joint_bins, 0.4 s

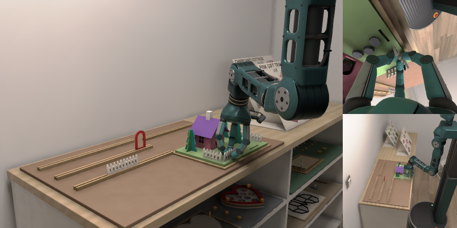R joints 39 -7 110 -5 -79 -150, 307 -152 841, 0 31 -95, -39 87 29, 10, tips 0 -13 151, 13 7 152, -10 6 151. Torso joints 766. Base. Camera -107 744 1193, 56 -80 -23, -82 -57 -1

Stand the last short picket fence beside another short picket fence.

128 128 128 128 128 128 45 128 123 128 130 129 129 126 129 128 128 128 128 128
